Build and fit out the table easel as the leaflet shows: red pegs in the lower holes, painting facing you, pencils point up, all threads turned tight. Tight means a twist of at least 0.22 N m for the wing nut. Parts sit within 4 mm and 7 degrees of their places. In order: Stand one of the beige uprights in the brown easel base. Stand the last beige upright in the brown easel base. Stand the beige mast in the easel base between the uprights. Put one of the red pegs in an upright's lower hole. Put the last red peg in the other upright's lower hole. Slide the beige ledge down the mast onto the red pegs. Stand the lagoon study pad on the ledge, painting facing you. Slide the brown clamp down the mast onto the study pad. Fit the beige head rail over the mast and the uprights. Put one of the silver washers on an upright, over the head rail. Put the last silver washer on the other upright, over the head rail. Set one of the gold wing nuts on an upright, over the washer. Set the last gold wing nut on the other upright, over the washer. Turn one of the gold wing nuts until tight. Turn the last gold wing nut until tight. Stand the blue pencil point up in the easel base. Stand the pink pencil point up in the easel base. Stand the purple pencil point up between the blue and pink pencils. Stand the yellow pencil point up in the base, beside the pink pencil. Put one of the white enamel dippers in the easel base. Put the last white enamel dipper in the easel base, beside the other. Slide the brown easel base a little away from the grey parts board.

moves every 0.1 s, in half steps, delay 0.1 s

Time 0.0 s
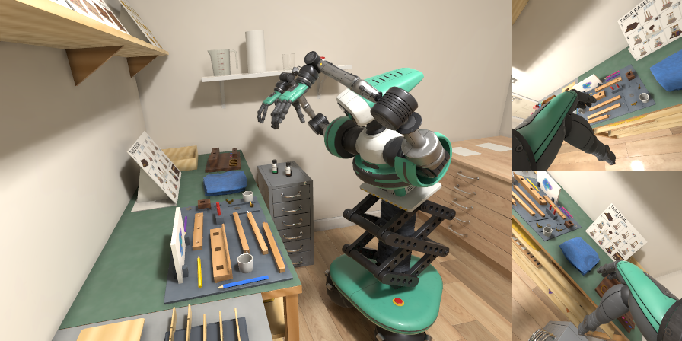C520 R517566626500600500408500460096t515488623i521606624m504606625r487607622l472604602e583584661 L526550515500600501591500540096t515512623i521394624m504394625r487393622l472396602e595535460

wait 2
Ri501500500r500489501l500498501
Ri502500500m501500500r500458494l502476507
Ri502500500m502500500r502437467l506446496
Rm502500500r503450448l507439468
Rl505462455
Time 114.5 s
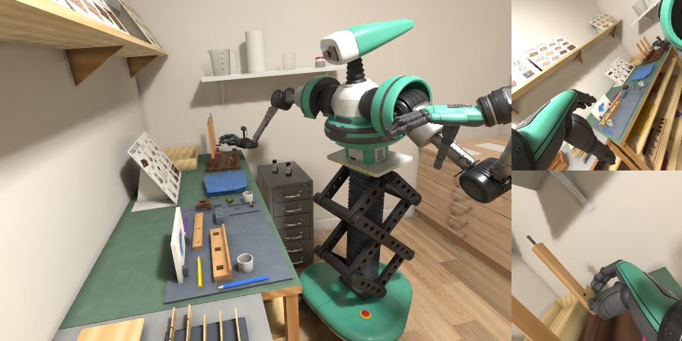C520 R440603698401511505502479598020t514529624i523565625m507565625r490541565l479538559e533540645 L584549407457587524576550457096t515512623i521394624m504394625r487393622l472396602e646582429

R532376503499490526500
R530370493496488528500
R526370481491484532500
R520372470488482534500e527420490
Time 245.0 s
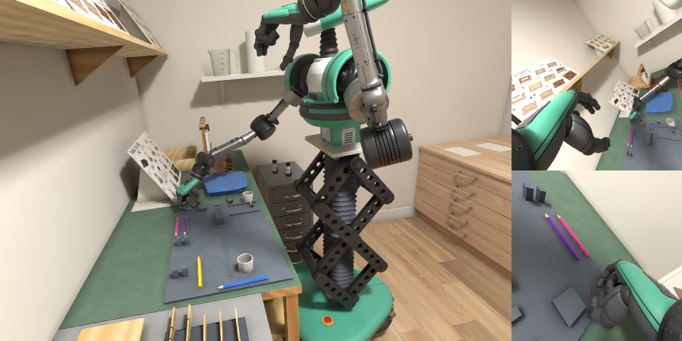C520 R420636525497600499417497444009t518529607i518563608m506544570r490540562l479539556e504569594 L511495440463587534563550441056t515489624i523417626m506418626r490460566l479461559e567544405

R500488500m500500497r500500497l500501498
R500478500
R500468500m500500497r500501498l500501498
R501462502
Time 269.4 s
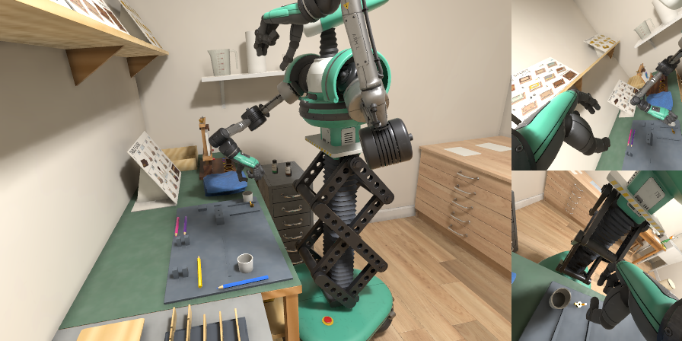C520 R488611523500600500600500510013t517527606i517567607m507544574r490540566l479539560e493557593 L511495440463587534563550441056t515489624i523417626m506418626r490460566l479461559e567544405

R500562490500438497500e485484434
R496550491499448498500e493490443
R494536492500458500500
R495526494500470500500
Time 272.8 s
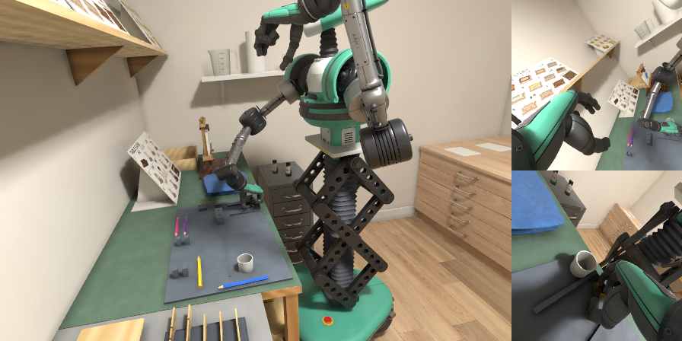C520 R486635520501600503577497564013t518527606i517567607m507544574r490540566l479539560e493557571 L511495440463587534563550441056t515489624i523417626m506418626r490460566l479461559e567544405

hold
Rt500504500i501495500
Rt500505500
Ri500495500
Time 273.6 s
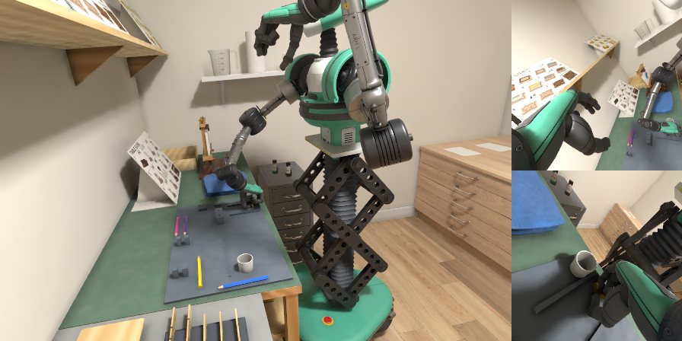C520 R486635520501600503577497564004t517532606i518559608m507544574r490540566l479539560e493557571 L511495440463587534563550441056t515489624i523417626m506418626r490460566l479461559e567544405

Rt500500499i500499499
Rt501502498i501497498m500500498r500500498l500500498
Rt501504498i501494497m500500497r500500497l501500497
Rt501504498m500500497
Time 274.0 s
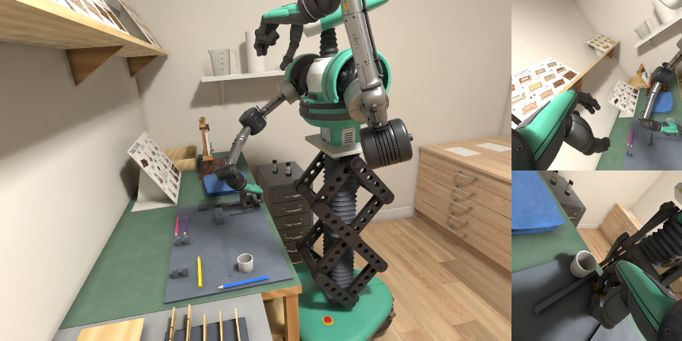C520 R486636520501600503577497563003t517533606i518558607m507544574r490540565l479539559e493557571 L511495440463587534563550441056t515489624i523417626m506418626r490460566l479461559e567544405

Rt500504498m500500497r500500497l501501497
R500494500m500500497r500500497
R500488500m500500497l500500498
R500478500m500500497r500500497l500500498
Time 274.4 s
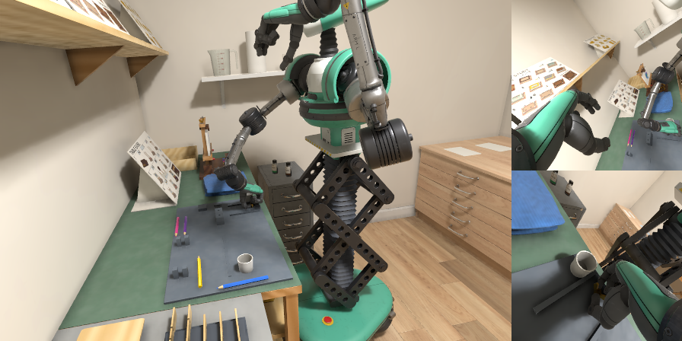C520 R486635520501600503577497564002t518534606i518558608m507544569r490540561l479540555e493557572 L511495440463587534563550441056t515489624i523417626m506418626r490460566l479461559e567544405

R500468500
R500462500m500500497r500501497l500501498
R500462500e487482510
R500468500m500500497l500501498e486478505
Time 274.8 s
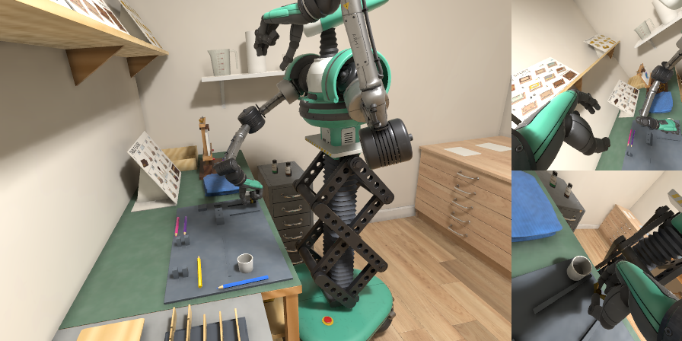C520 R486630520501600503577497564002t518534606i518558608m507544566r491540558l479540553e492555573 L511495440463587534563550441056t515489624i523417626m506418626r490460566l479461559e567544405

R500474500m500501498r499501499e487478502
R501484502e491484502
hold
Ri501494497r500501499l500501500
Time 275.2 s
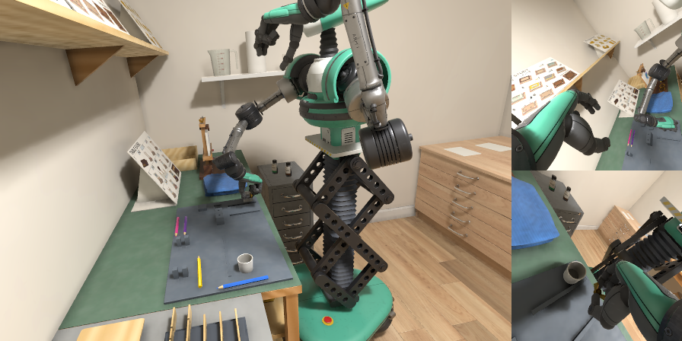C520 R486624520501600503577497564003t518534606i518558608m507545563r490542557l478541551e489551575 L511495440463587534563550441056t515489624i523417626m506418626r490460566l479461559e567544405

hold
hold
R500490513505508496500
R500482527508516494500
R499468548513528490500e487480540
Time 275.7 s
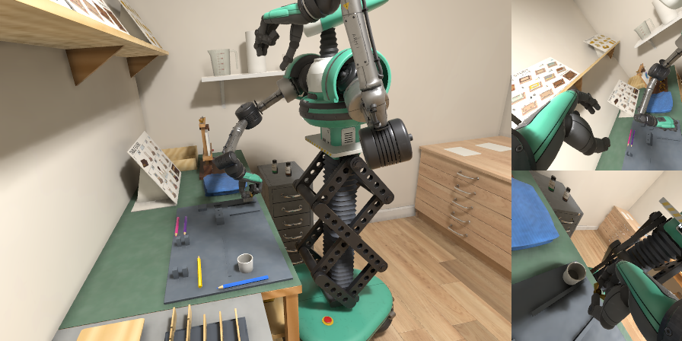C520 R486623521503600505579495561003t518534606i518558608m507545563r490542556l478542551e489551576 L511495440463587534563550441056t515489624i523417626m506418626r490460566l479461559e567544405

R498458564519538488500e481462552
R493442585528550487500e477446567
R491432599532560486500t500505498i501493497r500501500e484442582
R488426604536564488500e494448589
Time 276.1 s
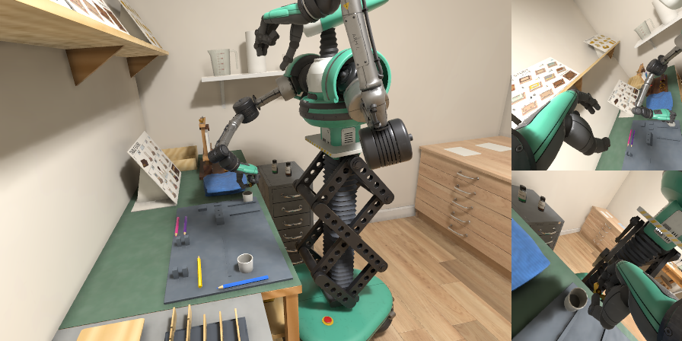C520 R486614536513598517592482535003t518534606i518558608m507545563r490542556l478542551e485541590 L511495440463587534563550441056t515489624i523417626m506418626r490460566l479461559e567544405

R485428604540564490500e507458590
R482432600542564493500e515464586
R481434599545562497500
R481436594546560501500
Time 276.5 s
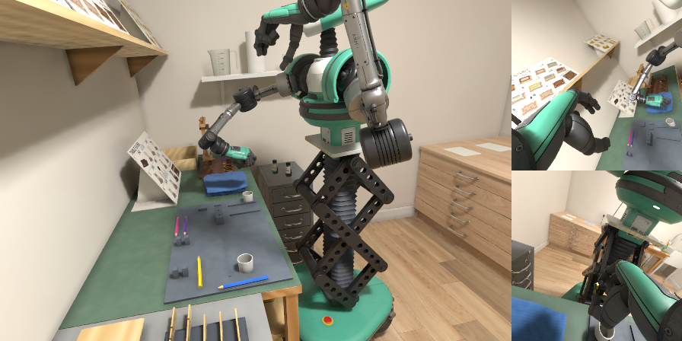C520 R483601554526591531597475492003t518534606i518558608m507545563r490543556l478542551e486535603 L511495440463587534563550441056t515489624i523417626m506418626r490460566l479461559e567544405

R481442592548558504500
R480448587549558506500
R481452584549558506500e529460558
R483454580550556507500
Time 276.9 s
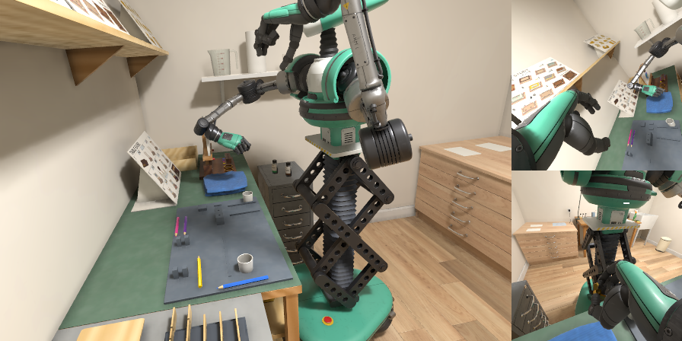C520 R480589573540580545584488447003t517534606i518558608m507545563r490543556l478542551e491528618 L511495440463587534563550441056t515489624i523417626m506418626r490460566l479461559e567544405

R484458579552554509500
R485462576550554510500
R485466574548556511500
R486470568548556511500
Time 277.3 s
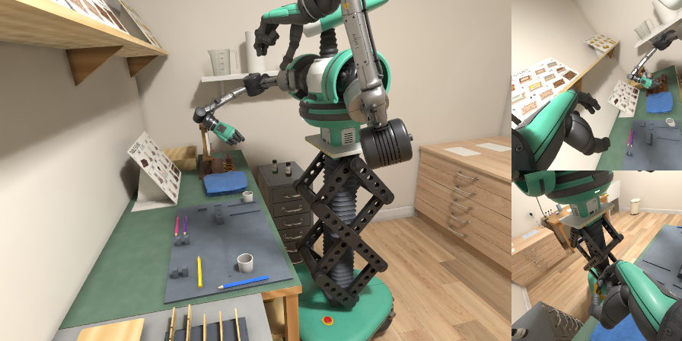C520 R477580589554566552557517420003t517534606i518558608m507545563r490543556l478542551e498522629 L511495440463587534563550441056t515489624i523417626m506418626r490460566l479461559e567544405

R486474565550554513500
R487478562550554513500
R488480561548556511500
R487482560547558513500
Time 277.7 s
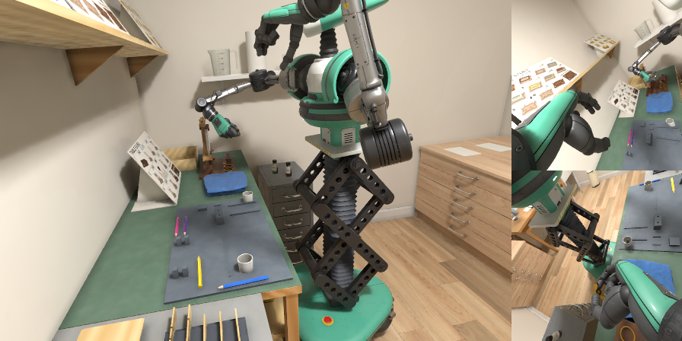C520 R474574604570553547516553416003t517534606i518558608m507545563r490543556l478542551e507518638 L511495440463587534563550441056t515489624i523417626m506418626r490460566l479461559e567544405

R485484561545558514500e534484525
R484488559544558515500e535484524
R484490559542558516500
R483492558542558516500
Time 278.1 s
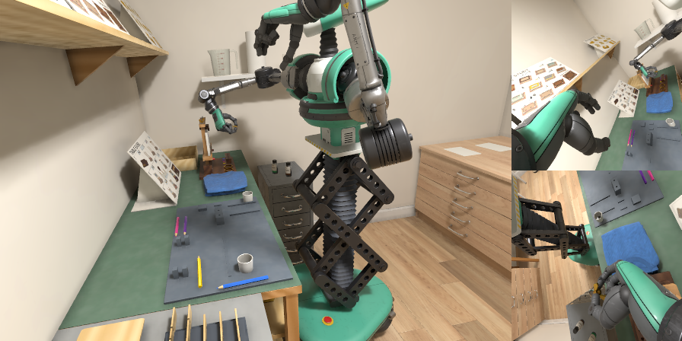C520 R472571616582549531479575438003t517534606i518558608m507545563r490543556l478542551e514515643 L511495440463587534563550441056t515489624i523417626m506418626r490460566l479461559e567544405

R483492558542558516500
R481494559540560517500
R480496560539560519500
R478494561536562521500
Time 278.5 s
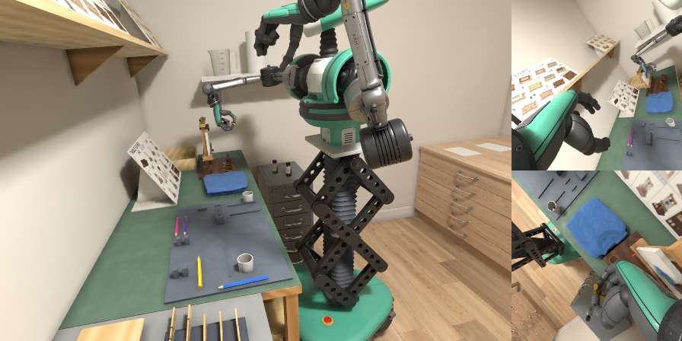C520 R468569627584553510450583476003t517534606i518558608m507545563r490543556l478542551e521515647 L511495440463587534563550441056t515489624i523417626m506418626r490460566l479461559e567544405

R477494562536562521500
R476494565535562524500
R475496566535562524500
R471494569532562526500
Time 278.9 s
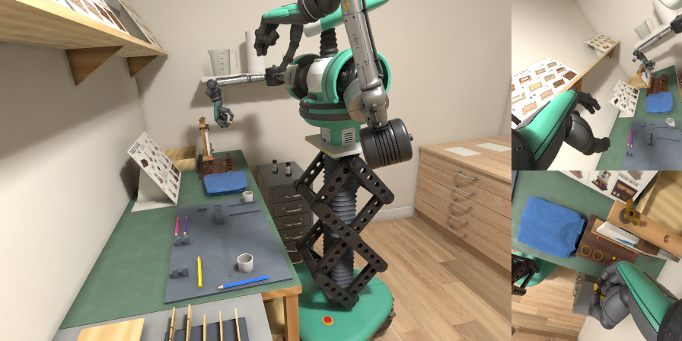C520 R463569639574566489437575521003t517534606i518558608m507545563r490543556l478542551e527515650 L511495440463587534563550441056t515489624i523417626m506418626r490460566l479461559e567544405

R469492568532562526500
R467488572530560527500
R464486572530560530500
R461486574531560532500
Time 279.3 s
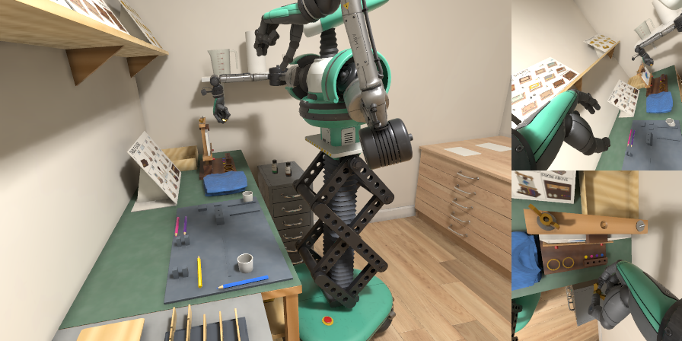C520 R455568652553582477443554562003t517534606i518558608m507545563r490543556l478542551e530516651 L511495440463587534563550441056t515489624i523417626m506418626r490460566l479461559e567544405

R456484575531560532500
R445480573532558533500
R434476569533556535500
R422476553536550531500
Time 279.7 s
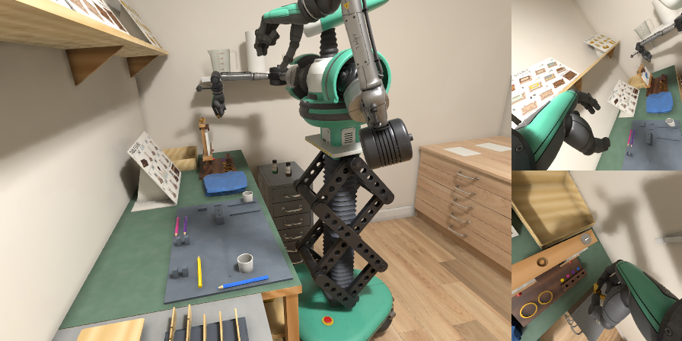C520 R444565668522595480466527590003t517534606i518558608m507545563r490543556l478542551e527515650 L511495440463587534563550441056t515489624i523417626m506418626r490460566l479461559e567544405

R413480537536540525500e431482471
R414486512533526518500
R424492492527514510500
R443500480520506503500
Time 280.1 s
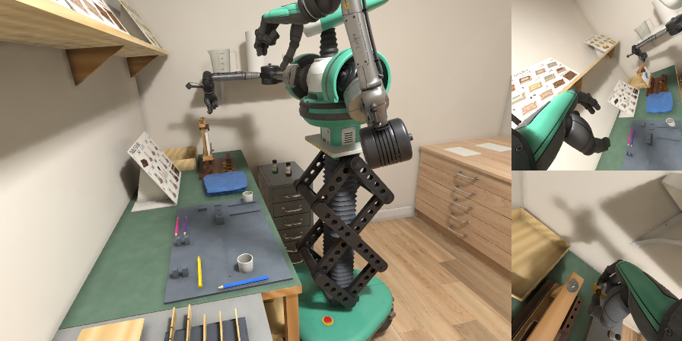C520 R427561675503600499488502599003t517534606i518558608m507545563r490543556l478542551e513512643 L511495440463587534563550441056t515489624i523417626m506418626r490460566l479461559e567544405

R460502480512502499500
R480502487507500500500
hold
hold
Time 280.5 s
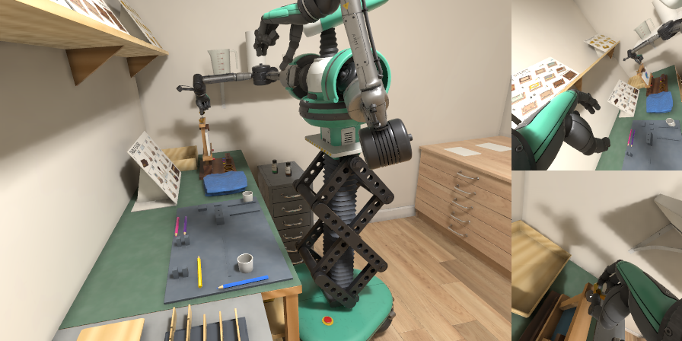C520 R420561672503600506489494599003t517534606i518558608m507545563r490543556l478542551e508512638 L511495440463587534563550441056t515489624i523417626m506418626r490460566l479461559e567544405

hold
R500498500
hold
Rt500504498i502493496
R501500502
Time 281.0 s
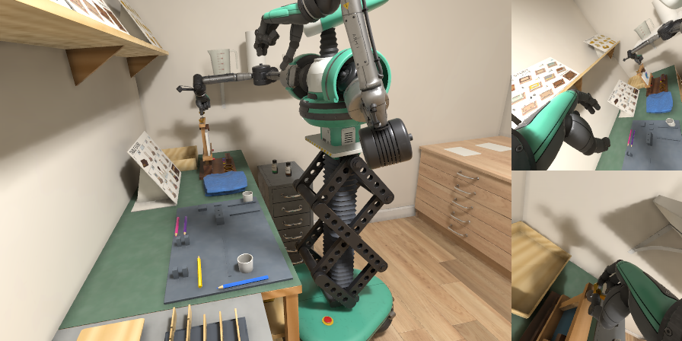C520 R420561672503600507489494599003t517534606i518558608m507545563r490543556l478542551e508512639 L511495440463587534563550441056t515489624i523417626m506418626r490460566l479461559e567544405

hold
hold
hold
hold
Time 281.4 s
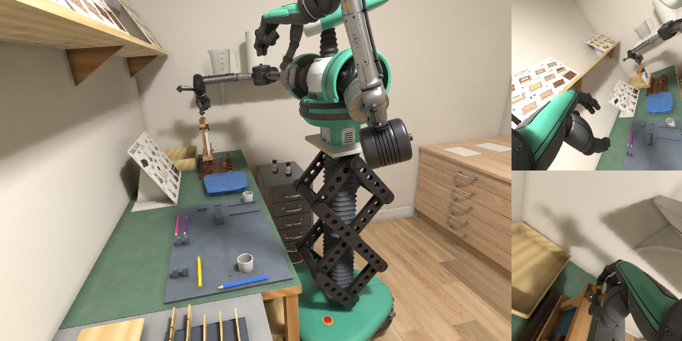C520 R420561672503600507489494599002t517534606i520558608m507545563r490543556l478542551e508512639 L511495440463587534563550441056t515489624i523417626m506418626r490460566l479461559e567544405

R500502497500500497500
R502504496502500493500
R500506497
R500506500
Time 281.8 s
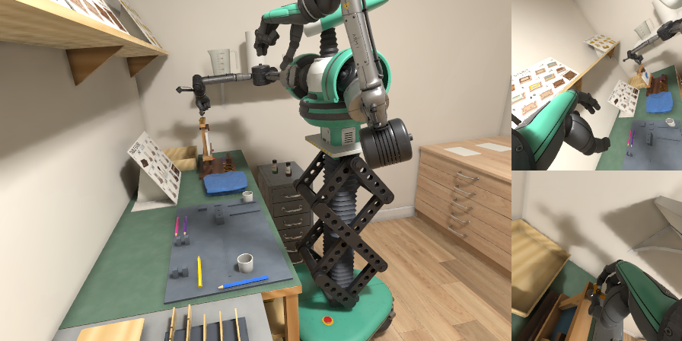C520 R421562671506600508489493599002t517534606i520558608m507545563r490543556l478542551e507512638 L511495440463587534563550441056t515489624i523417626m506418626r490460566l479461559e567544405

R500506500
R502506499
R502506499
R500504500
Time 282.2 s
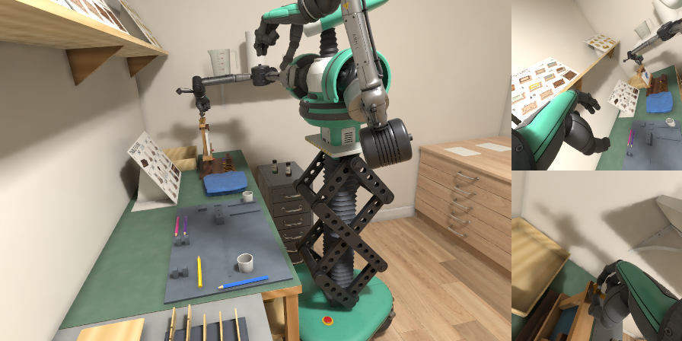C520 R421564671506600508489493599002t517534606i520558608m507545563r490543556l478542551e507513638 L511495440463587534563550441056t515489624i523417626m506418626r490460566l479461559e567544405

R500502500
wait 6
R500500500t501502499i500496498
Rt500500499i500499500
Rt500499500i500501500
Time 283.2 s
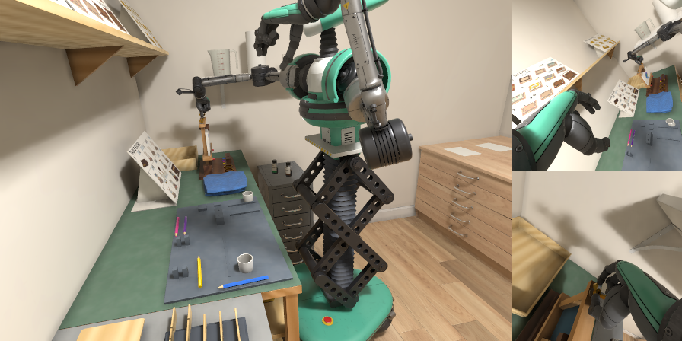C520 R421564671506600508489493599004t517533606i519559608m507545563r490543556l478542551e507513638 L511495440463587534563550441056t515489624i523417626m506418626r490460566l479461559e567544405

Rt500498500i500502500
Rt500497500i500503499
Rt500497501i500503500
Rt500495500i499507500m500499504r500498503l501498502
Rt500497500m500498507r500499503l500499503
Ri498504500m500498507r500498507l500498505
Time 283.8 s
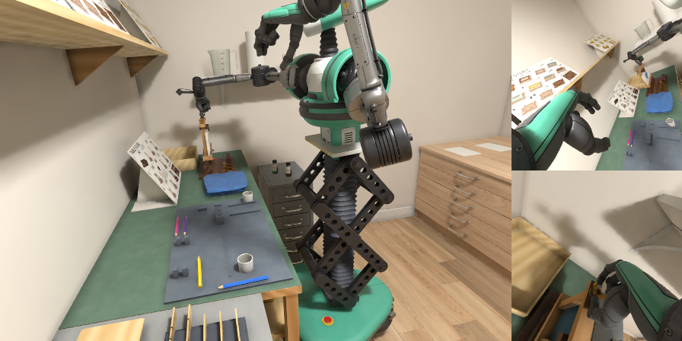C520 R421564671506600508489493599010t517529607i519563608m507544564r490543557l478541552e507513638 L511495440463587534563550441056t515489624i523417626m506418626r490460566l479461559e567544405

Rm499500506r500499505
R500494500m499501504r500500504
R500486500m500501503r500500502l501500502
R499472498r500500502
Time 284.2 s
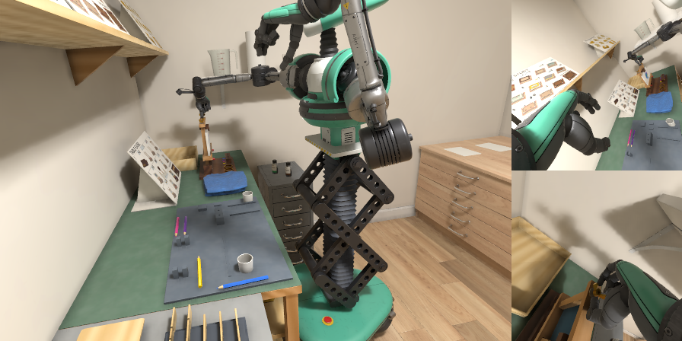C520 R421564671506600508489493599013t517527606i517567608m506543573r490541564l478539557e507513638 L511495440463587534563550441056t515489624i523417626m506418626r490460566l479461559e567544405

R498462497m500500501l500500502
R498458497r500499501
R498464497l500500501
R499474498
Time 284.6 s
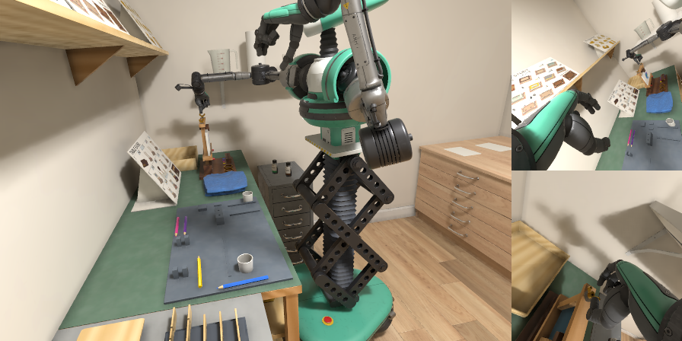C520 R420557671506600508489493599013t517527606i517567608m506543574r490541565l478539559e506511637 L511495440463587534563550441056t515489624i523417626m506418626r490460566l479461559e567544405

hold
hold
hold
hold
hold
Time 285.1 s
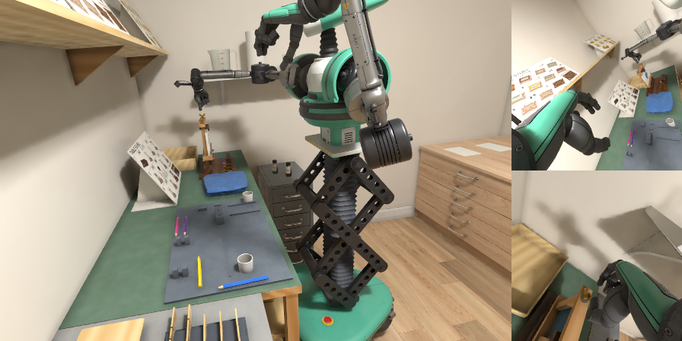C520 R420554671506600508489493599013t517527606i517567608m506543574r490540566l479539559e506510637 L511495440463587534563550441056t515489624i523417626m506418626r490460566l479461559e567544405

Rt500498504i499504505
Rt501488514i498516515
Rt501475517i497530516
Rt499470512i499532508
Rt499473503
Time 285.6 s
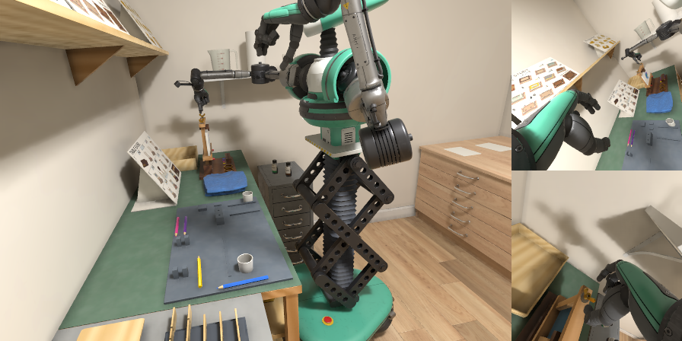C520 R420554671506600508489493599052t518503624i514597625m506543574r490540566l479539559e506510637 L511495440463587534563550441056t515489624i523417626m506418626r490460566l479461559e567544405

Rt497485499
Rt498493498
hold
Ri500501500
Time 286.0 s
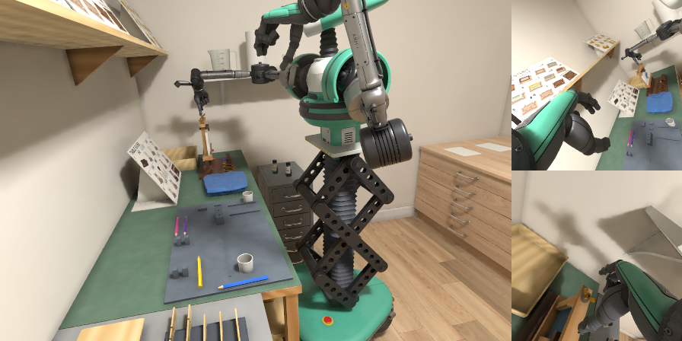C520 R420554671506600508489493599070t515489623i515605624m506543574r490540566l479539559e506510637 L511495440463587534563550441056t515489624i523417626m506418626r490460566l479461559e567544405

Rt500499500
hold
hold
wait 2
R500496500502494499500t500508502i501497501
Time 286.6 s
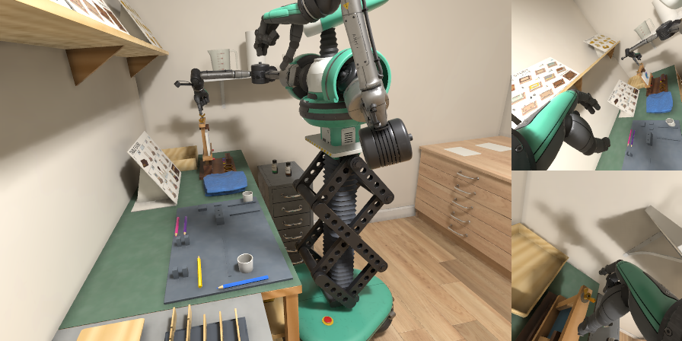C520 R420554671506600508489493599072t515487623i515605624m506543574r490540566l479539559e506510637 L511495440463587534563550441056t515489624i523417626m506418626r490460566l479461559e567544405

R499494498502486496500t500514502i500492502
R500492500504478495500t500516501i500488501
R500492500506468495500t500511500i500491500
R500492500508458494500t500509500i500494499e535498527
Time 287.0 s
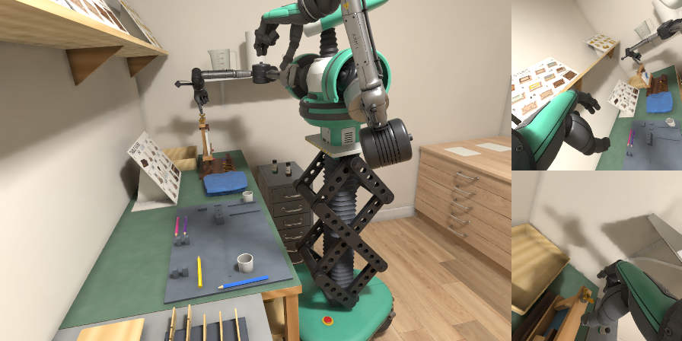C520 R420553671508599511475491596048t515504625i515591626m506543574r490540566l479539559e509511639 L511495440463587534563550441056t515489624i523417626m506418626r490460566l479461559e567544405

R500494500508450494500t500511500i500493499e539500529
R501496502508448491500t500512500i500490500
R502498503508446491500t500510500i500489500
R501498502508446491500t500509500i500488500
